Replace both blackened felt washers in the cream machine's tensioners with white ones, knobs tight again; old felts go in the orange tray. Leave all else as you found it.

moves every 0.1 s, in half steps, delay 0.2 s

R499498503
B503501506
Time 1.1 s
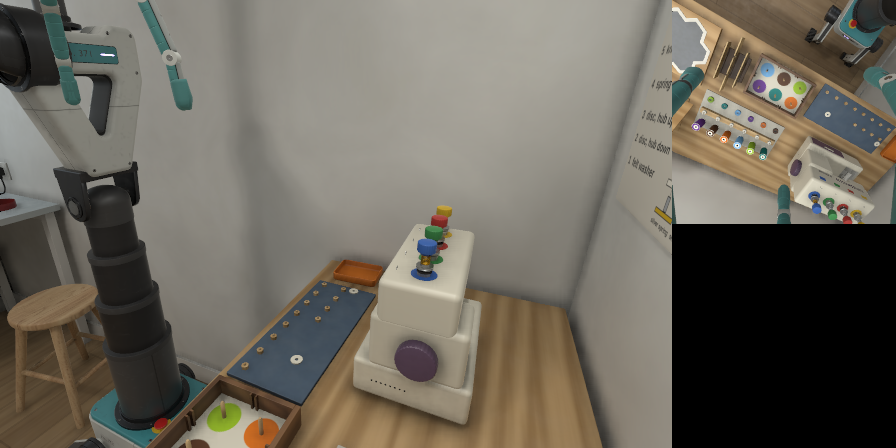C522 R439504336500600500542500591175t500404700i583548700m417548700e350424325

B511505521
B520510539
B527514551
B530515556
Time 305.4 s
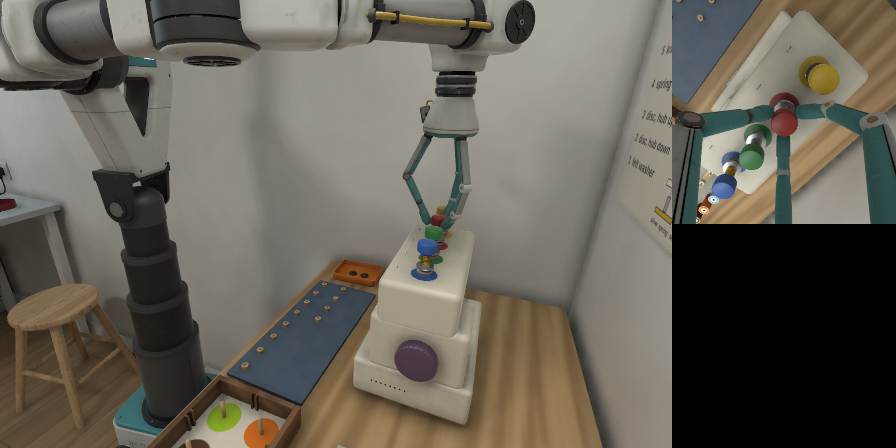C522 R544555396500600500597500476025t500481700i517510699m483509699e465483353

R499498503498582501500t500510496i488492495m514493495
R499498503498614501500t500512495i486491494m515492494
R499498504500624500500t500511496i486493495m513491495
R499496504499628498500
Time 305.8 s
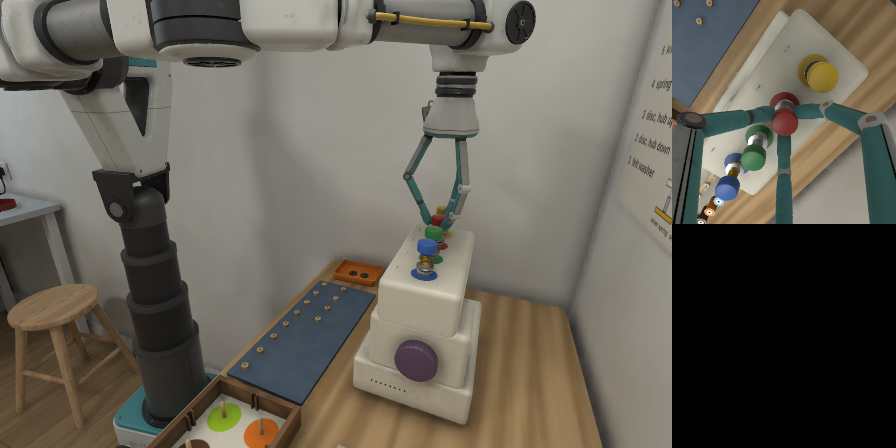C522 R544555396500600500596500473022t500483699i516509699m485509699e465483353

R499496503499628498500i485493495m514492495
R499496503500628500500t500513496i483492494m516491494
R499496503500628500500t500510497i486494495m513492495
R499496503500628500500t500512496i484492494m515491494
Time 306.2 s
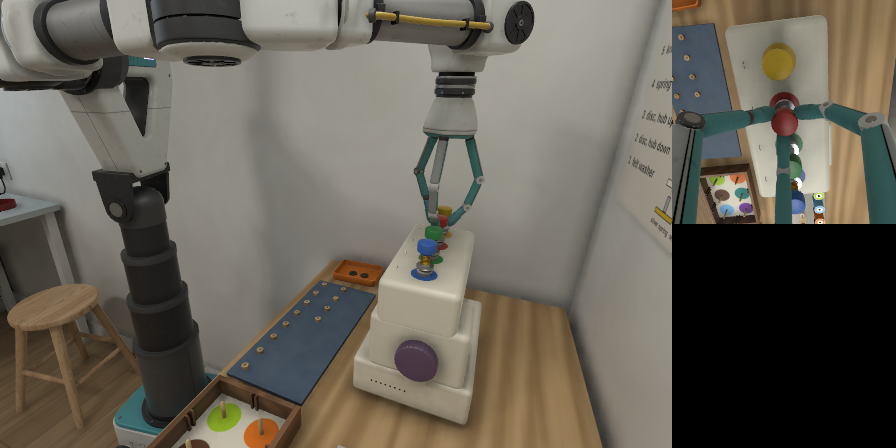C522 R544556396500600500541500409021t500484699i515509699m485508699e465482353

R499496503500626500500t500510497i486493495m513492495
R499496503500626500500
R499496503500628500500
R499496503498628501500i486494495e499492503
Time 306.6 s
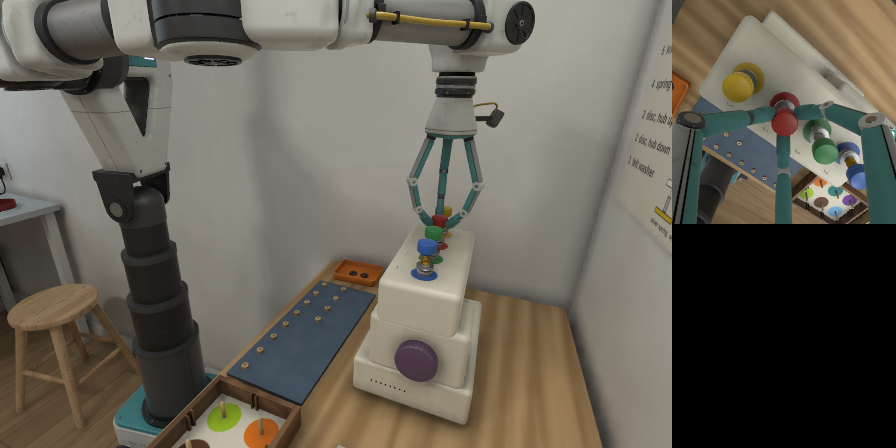C522 R544556396500600500475500403021t500484699i515509699m485508699e465482353

R496496501498628501500
R496496501498628501500
R496496501500628500500
R496496501500626500500t500511497i485493495m514492495
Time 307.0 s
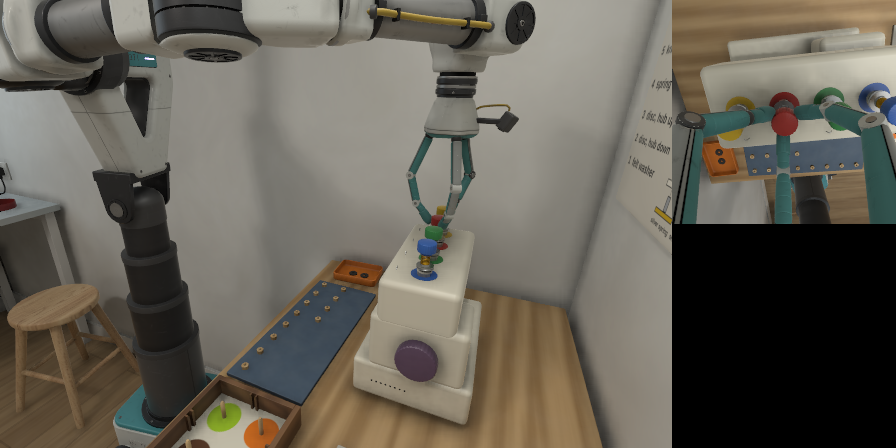C522 R544556396500600500409500458022t500484699i515509699m485508699e465481354

R496496501500626500500t500510497i486494495m513492495
R497496503500628500500t500511497i485493495m514492495
R497496503498628501500t500513496i483492494m516491494
R497496503498628501500t500511497i485493495m514492495
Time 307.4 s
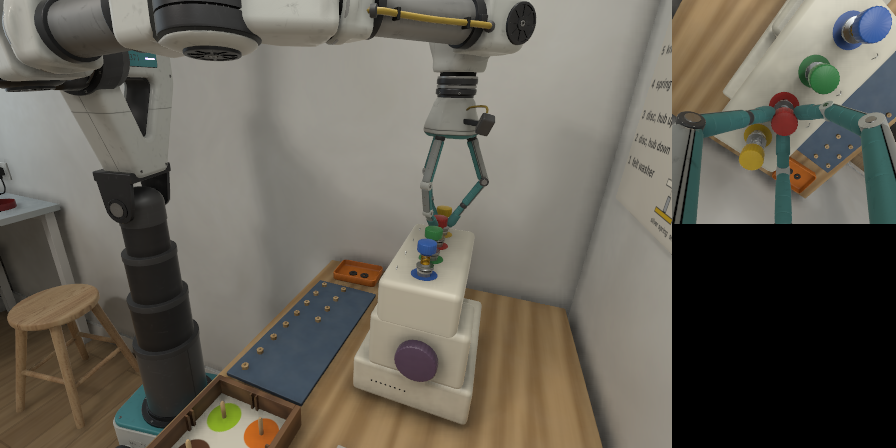C522 R544556396500600500406500534022t500483699i515509699m484508699e465481353

R497496503498626501500i486494495m513492495
R497496503500628500500t500512496i484493494m515491494
R497496503500628500500t500511496i486494495m512492495e498492501
R497496503500628500500i485494495m513491495
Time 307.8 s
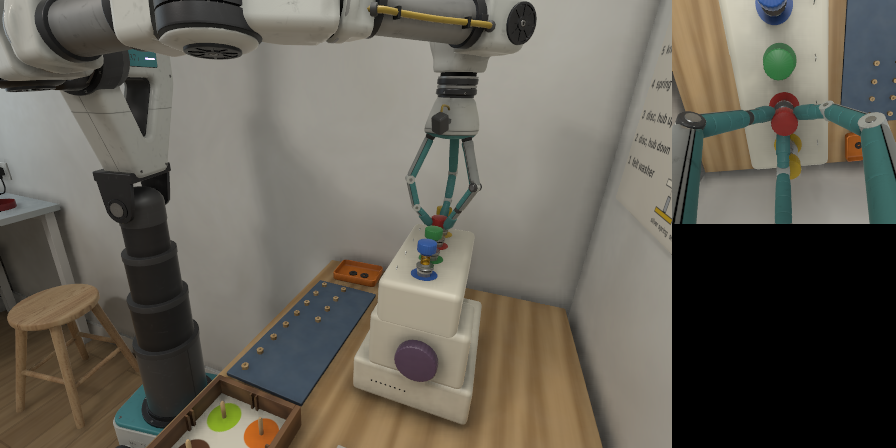C522 R544556396499600500457500590021t500483699i515509699m485508699e465480354

R495496504500626500500t500513496i482493494m515490494
R495496504500628500500t500510497i485495495m512491495
R497496503500620500500t500512496i483494494m514490494
R498496505500584500500t500513496i481493493m516488493
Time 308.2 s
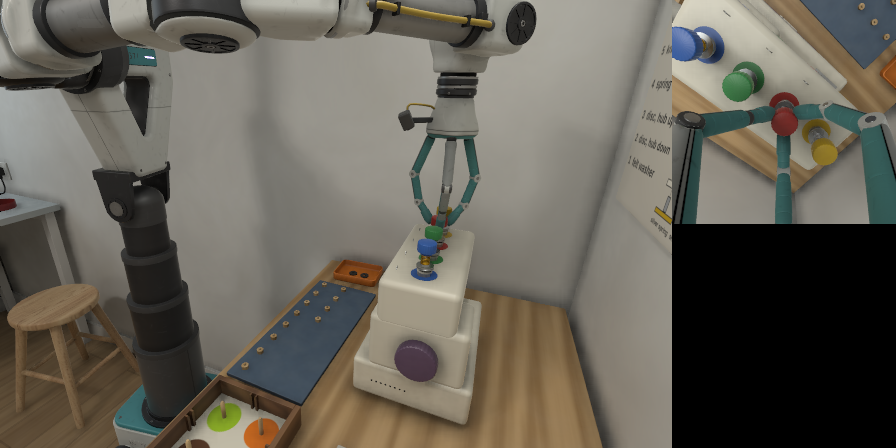C522 R544556396500600500533500594021t500484699i515508699m485508699e465479354

R496496506500544500500t500515495i478493492m517485492
R496496506i477494492m515485493
hold
Rm515484493
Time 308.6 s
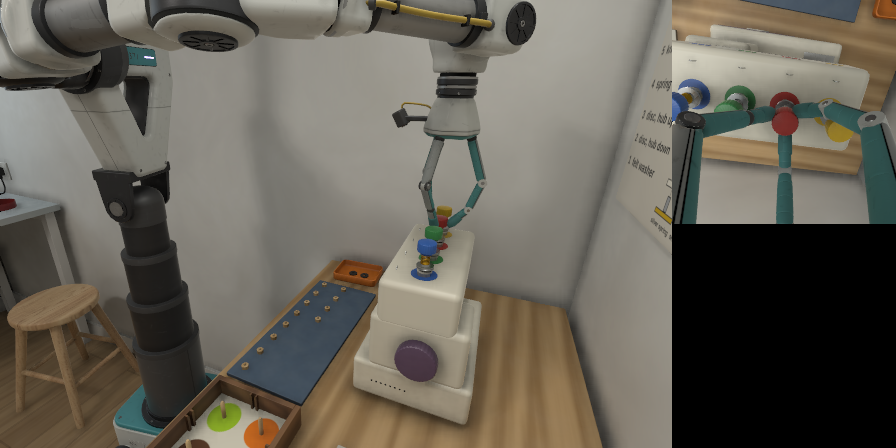C522 R544556396500600500572500569021t500484699i516507699m486509699e465478354

Rt500511497i482496495m511488495
Rt500504499i494499499m504496499
Rt500499500i501500500m500501500
Rt500499500i501501500m499501500
Rt500498500i501501500m499501500
